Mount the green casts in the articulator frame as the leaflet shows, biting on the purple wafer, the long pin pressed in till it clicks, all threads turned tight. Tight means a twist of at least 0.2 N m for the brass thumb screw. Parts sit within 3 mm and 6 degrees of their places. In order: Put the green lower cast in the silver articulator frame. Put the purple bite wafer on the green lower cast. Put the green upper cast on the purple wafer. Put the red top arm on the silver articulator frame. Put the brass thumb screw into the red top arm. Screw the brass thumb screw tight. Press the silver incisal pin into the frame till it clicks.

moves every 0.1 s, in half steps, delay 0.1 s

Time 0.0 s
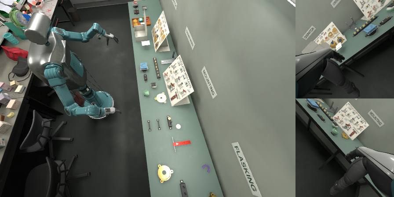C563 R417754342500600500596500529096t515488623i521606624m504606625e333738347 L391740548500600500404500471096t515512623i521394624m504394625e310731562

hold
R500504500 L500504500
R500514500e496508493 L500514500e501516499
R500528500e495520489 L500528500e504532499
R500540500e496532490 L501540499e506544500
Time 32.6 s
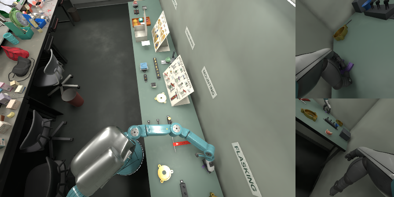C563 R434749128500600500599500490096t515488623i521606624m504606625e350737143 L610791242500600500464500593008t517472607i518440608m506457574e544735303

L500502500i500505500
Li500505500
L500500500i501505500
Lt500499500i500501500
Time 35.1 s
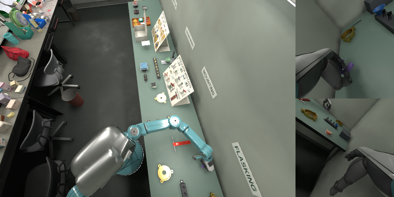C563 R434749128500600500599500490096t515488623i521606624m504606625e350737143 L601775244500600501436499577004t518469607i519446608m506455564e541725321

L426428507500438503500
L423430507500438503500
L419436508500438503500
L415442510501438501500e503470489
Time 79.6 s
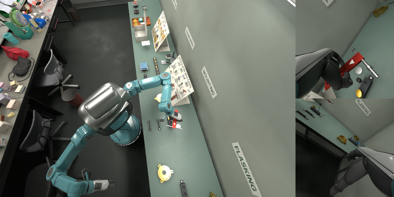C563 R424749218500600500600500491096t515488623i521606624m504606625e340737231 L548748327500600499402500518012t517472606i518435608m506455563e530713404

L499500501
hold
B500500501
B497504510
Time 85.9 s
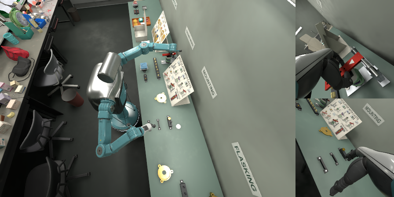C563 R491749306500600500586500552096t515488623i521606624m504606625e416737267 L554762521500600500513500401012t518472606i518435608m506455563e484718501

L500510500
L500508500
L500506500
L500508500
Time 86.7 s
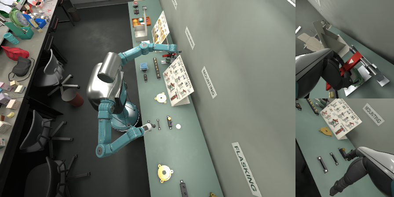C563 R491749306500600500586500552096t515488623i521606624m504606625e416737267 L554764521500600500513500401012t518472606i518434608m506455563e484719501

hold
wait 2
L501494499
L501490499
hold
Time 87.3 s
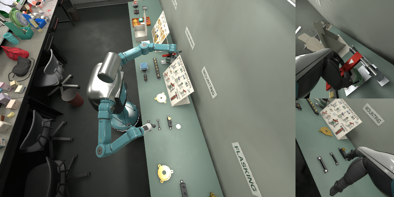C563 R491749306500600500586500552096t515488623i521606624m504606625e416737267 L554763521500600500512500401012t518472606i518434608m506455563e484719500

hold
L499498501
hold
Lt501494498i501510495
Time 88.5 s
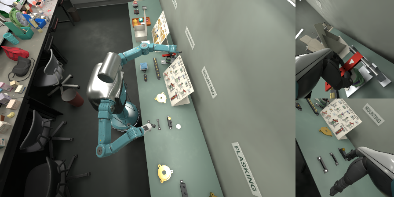C563 R491749306500600500586500552096t515488623i521606624m504606625e416737267 L553764521498600503512503401012t518472606i518435607m506455563e484720500

L500506500
L500506500
L500508500
L500500500
hold
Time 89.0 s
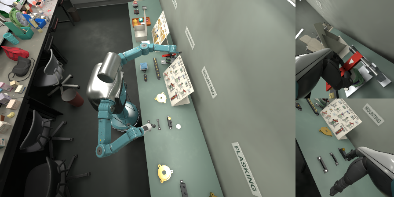C563 R491749306500600500586500552096t515488623i521606624m504606625e416737267 L553765521498600503512503401012t518472606i518435607m506455563e484720500

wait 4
Lt500496499i501505498
Lt500499500i500501500
Lt500501500i500499500
L500500500t500502500i500499500
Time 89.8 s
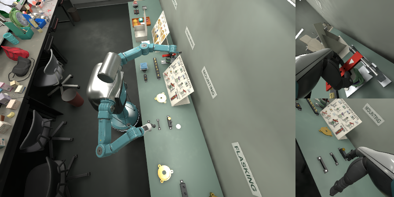C563 R491749306500600500586500552096t515488623i521606624m504606625e416737267 L553765521498600503512503401013t518472607i518434608m506455563e484720500

Lt500503500i500499499
Lt500503501i500498500
Lt499508501i499493500m500501504
Lt498508501i499493500m500502507
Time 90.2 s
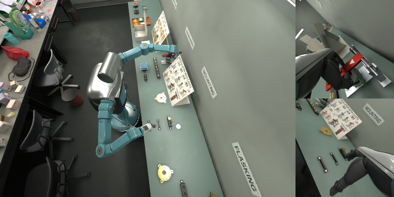C563 R491749306500600500586500552096t515488623i521606624m504606625e416737267 L553765521498600503512503401017t518475607i517432607m506455563e484720500

Lt497508501i499495500m500501508
Lt498505499m500500506
Lt499501499m500500505
Lt500498499m500500503
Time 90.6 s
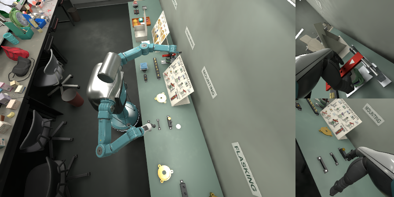C563 R491749306500600500586500552096t515488623i521606624m504606625e416737267 L553765521498600503512503401028t516484607i516426607m506457571e484720500

Lt501497499m500500502
hold
hold
Lt500499500
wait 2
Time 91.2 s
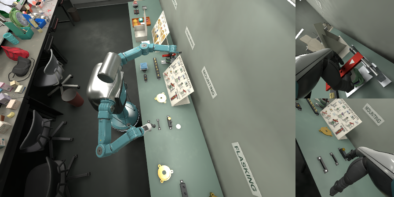C563 R491749306500600500586500552096t515488623i523605624m505606625e416737267 L553765521498600503512503401024t516480606i516426607m506457574e484720500

hold
Ri501500500
Ri502500500m501500500
Rm502500500
Ri502500500
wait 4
R514500509500502500500t500504501i500492501m500495500 L500484500
R526500519500504500500t500510501i500487501m500489500 L499466499500502500500
R531498523500506500500t500511501i500486501m500488500e486364491 L499452496500510500500
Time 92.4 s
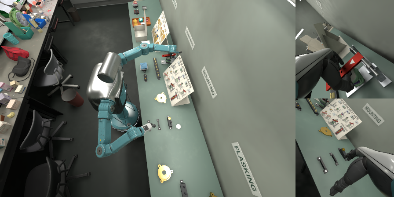C563 R493749308500600500586500551096t515490624i524601625m506604625e416729266 L553762521498600503512503401024t516480606i516426607m506457574e484718500

R529498519500508500500t500513500i500489500m500488500e483340505 L497448494500516500500
R534500520501508499500t500512500i500489500m500488500e504364518 L496440487500522500500
R543502525501508499500t500512500i500489500m500488500e528406523 L495430474500530500500
R547502529501508499500t500513500i500489500m500488500 L492426457499536501500
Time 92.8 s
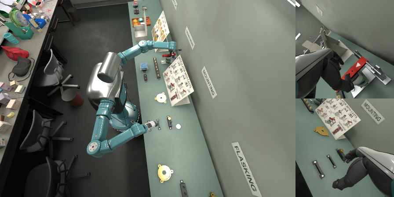C563 R500749312499600500589501546066t515505624i524585626m506588625e416700269 L553750519499600504498504400024t516480606i516426607m506457574e481713504

R546502533501508499500t500512500i500494500m501488500 L487436443497538500500
R545500532500510497500t500509500i500495500m501495500 L483454428497540500500
R545502532501510499500t500503500i500496500m500495500 L482476418499540501500
R546504531501508499500t500502500 L482496412499538501500e488494511
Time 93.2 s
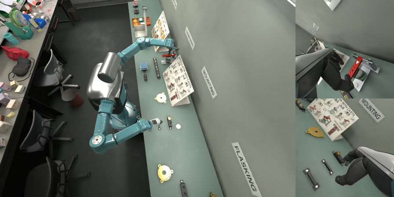C563 R510749318500600500592501540043t515518624i524576626m507577625e427688276 L550738506500600503469503405024t516480606i516426607m506457574e477710509

R546506531501508499500t500504499i500497499m500496499 L482512409497538500500
R545506529500508497500t499500500i500499500m500499500 L481520410497538500500
R542510529499508499500t500501500 L481526413497538503500
R542512529500510500500i500501500 L482530412497538503500
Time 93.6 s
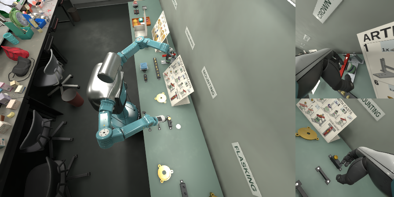C563 R520750325500600500594500535038t515520624i524573625m506574625e438681283 L545740487501600502444503417024t516480606i516426607m506457574e476711510

R543514528501510499500 L482528412497538500500
R542514529501508499500e546496531 L482526415497538500500
R540518528500508500500e548510524 L483520422499534501500
R539524526500508500500e546514522 L484516432497530503500
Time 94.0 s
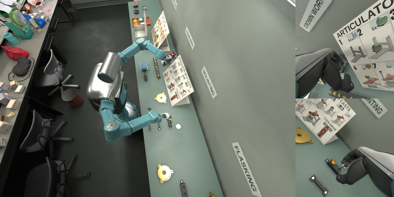C563 R529753331499600500596500528039t515520624i524574625m506574625e448680290 L541746469501600501423502436024t516480606i516426607m506457574e478713508

R538528525499508499500e543518519 L490508449499522501500
R535530525500508497500e541520519 L494504470499514501500
R531536520501510499500e539528515 L497502486
R525542517500510500500e537532512
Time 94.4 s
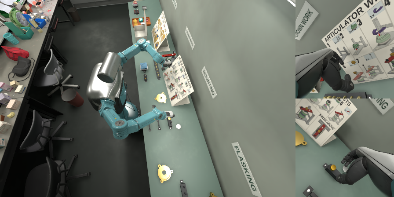C563 R537761337499600500598500521039t515520624i524574625m506574625e458685294 L539748459500600501415500448024t516480606i516426607m506457574e479714507

R521546513500508500500e532534508
R517546512499508499500e528538503
R513542507500508497500e521536499
R507532504e511528495
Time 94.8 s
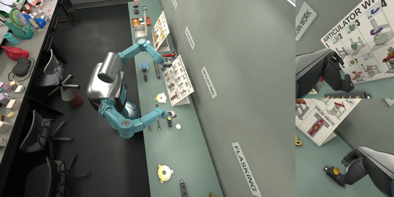C563 R541769339500600500599500516039t515520624i524574625m506574625e464693295 L539748459500600500415500448024t516480606i516426607m506457574e479714507

R503516500500502500500e504514496 L500498500
R500504500
hold
hold
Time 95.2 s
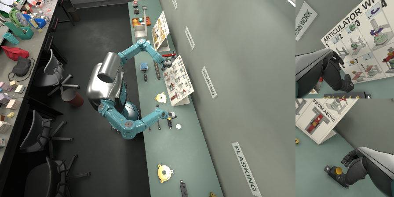C563 R542772339500600500599500514039t515520624i524574625m506574625e465694295 L539748459500600500415500448024t516480606i516426607m506457574e479714507

hold
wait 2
R500514500
R501526499
R501532499
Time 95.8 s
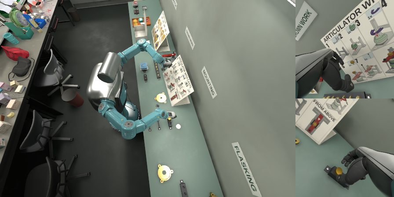C563 R542775339500600500599500514039t515520624i524574625m506574625e465696295 L539748459500600500415500448024t516480606i516426607m506457574e479714507

R501530499t500503500i500498500m500497500
R500520500t500505500i500496500m500495500
R500508500i500496500m500495500
Rt500504500i500496500m500495500
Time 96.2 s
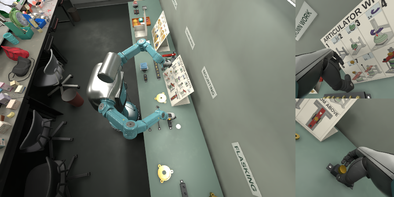C563 R542779339500600500599500514033t515523624i524571625m506571625e467698296 L539748459500600500415500448024t516480606i516426607m506457574e479714507

Rt500504500i500496500m500495500
Rt500504500i500496500m500495500
Rt500504500i500496500m500495500
Rt500504500i500496500m500499500
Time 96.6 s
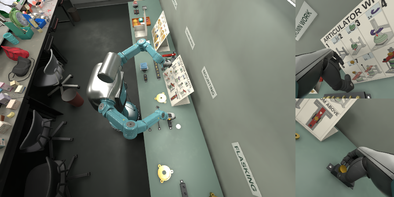C563 R542779339500600500599500514024t515527624i524567625m506566626e467698296 L539748459500600500415500448024t516480606i516426607m506457574e479714507

Rt500499500i500496500
Ri500496500
Rt500504499i500499500m500497499
R499502499t500510498i499497499m500494498
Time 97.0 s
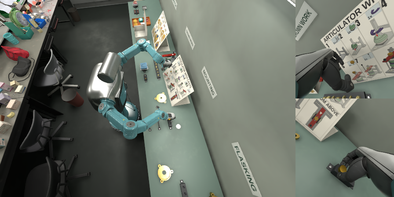C563 R542779339500600500599500514023t515527625i524563626m506566626e467698296 L539748459500600500415500448024t516480606i516426607m506457574e479714507

R499502499t501513497i499496499m500493498
R500498500i499495498
R500484500 L493500498500506500500
R500464500i499494498m499493497 L482500498500514500500
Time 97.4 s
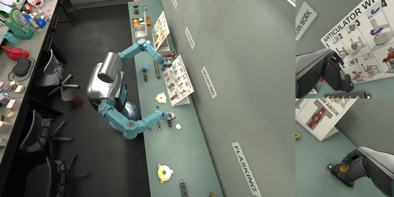C563 R542778339500600500599500514020t515529624i524563625m507565626e466697296 L539748459500600500414500449024t516480606i516426607m506457574e479714507

R494438500501492499500t500512497 L468500498499526499500e474498531
R490416498500484500500 L456500495499534499500
R477402497500480500500t501514496m500493497 L446498493500542500500
R463400496500476500500t501515495i499494498m500492497 L441500493500548500500
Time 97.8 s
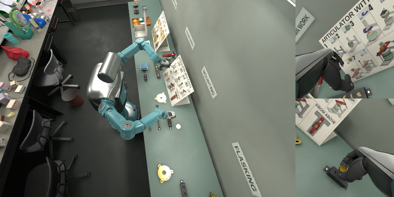C563 R540765339500600500598500521020t515529624i524563625m506564625e460691292 L531748458501600500406501467024t516480606i516426607m506457574e472714515

R445416495500476500500t501516495i499493498 L437500492500552500500
R434438492501478501500e442502454 L437500492499552501500
R439466492501484501500t501515496 L445500492499546501500
R456488495500488503500 L455500493499538501500
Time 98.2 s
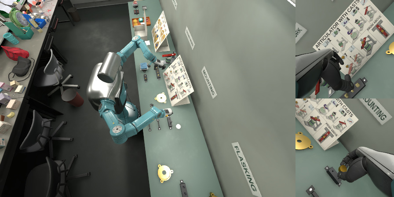C563 R528749337501600501593499537019t515530624i524563625m506564625e448690283 L518748456501600500400501504024t516480606i516426607m506457574e462716523

R477498497 L466502496499528501500
R493500498 L476502498500520500500
R499500501500500500500
R500502500
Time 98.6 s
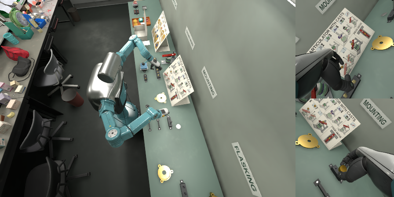C563 R524748337500600500591500541019t515529624i524563625m506564625e446690282 L511748456501600500403501523024t516480606i516426607m506457574e457717527

L500500500
R500500500
B500501501
B500507505
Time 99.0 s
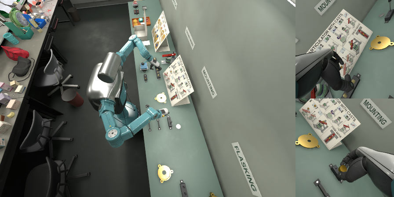C563 R524748338500600500591500541019t515529624i524563625m506564625e446690282 L511748456501600500403501523024t516480606i516426607m506457574e457717527

B499518513
B498531523
B497543531
B496552537
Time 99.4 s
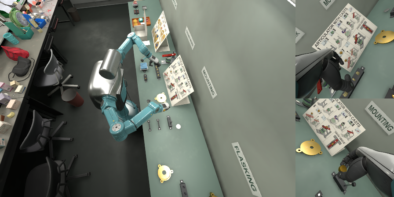C563 R528748358500600500589500546019t515529624i524563625m506564625e453690298 L508748476501600500401501516024t516480606i516426607m506457574e449717543

L500500503 B495558542
B495561544
B495561544
B495557542
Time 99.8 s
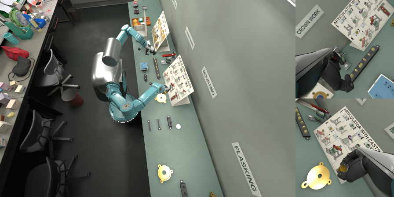C563 R531748404500600500582500558019t515529624i524563625m506564625e465690334 L496748518501600500400501503024t516480606i516426607m506457574e429717576

B495551538
B496542531
B498531523
B499519514
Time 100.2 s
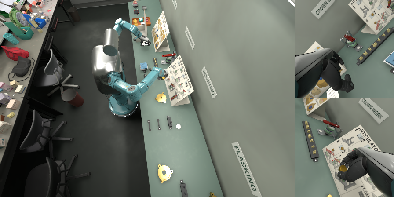C563 R529748437500600500575500566019t515529624i524563625m506564625e471690361 L483748547501600500400501493024t516480606i516426607m506457574e410717598

B500508506
B502508506
B505518513
B508532523
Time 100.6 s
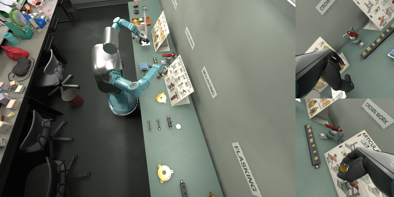C563 R530748445500600501574500568019t515529624i524563625m506564625e473690369 L480747553501600501400501490024t516480606i516426607m506457574e406717605

B511543532
B512552538
B513558541
B514560543
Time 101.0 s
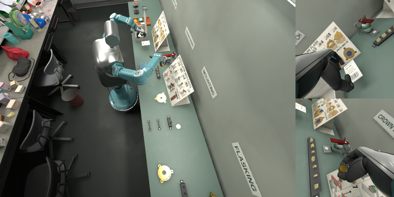C563 R530748485500600500566500576019t515529624i524563625m506564625e482690402 L468748587501600500402501479024t516480606i516426607m506457574e389717629

B514559544
B513556541
B511550537
B510541531
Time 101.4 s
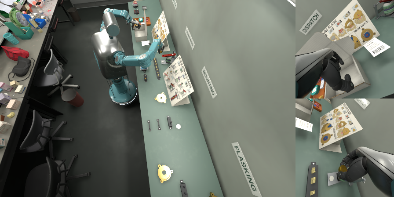C563 R524748534500600500554500584019t515529624i524563625m506564625e488690441 L448748626501600500406501466024t516480606i516426607m506457574e367717654

B508531523
B505519514
hold
hold
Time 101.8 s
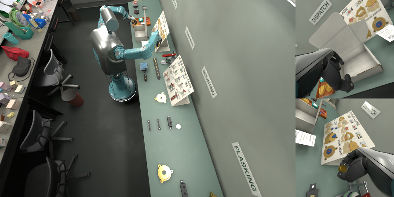C563 R521748546500600500551500586019t515529624i524563625m506564625e489690456 L442748636501600500407501462024t516480606i516426607m506457574e357717662

hold
hold
hold
hold
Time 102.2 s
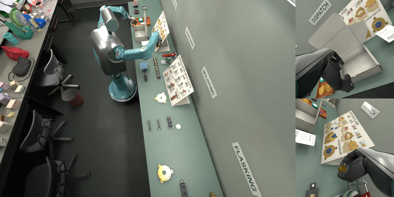C563 R521748545500600500551500586019t515529624i524563625m506564625e489690455 L443748635501600500407501462024t516480606i516426607m506457574e358717662

hold
hold
Rt500515496i499494499
hold
